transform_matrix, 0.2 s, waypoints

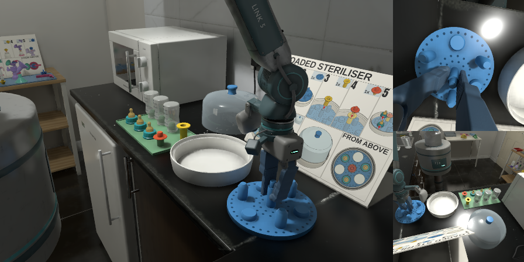R 522 -330 47, 0 0 -100, 35 94 0, 20. Camera -10 -641 458, 64 65 -41, 71 -70 -1
matrix: -0.937 0.350 -0.004 0.522 0.350 0.937 0.005 -0.330 0.005 0.003 -1.000 0.047; gripper: 0.020

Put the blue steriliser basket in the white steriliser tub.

matrix: -0.937 0.349 0.000 0.523 0.349 0.937 0.006 -0.328 0.002 0.006 -1.000 0.079; gripper: 0.011
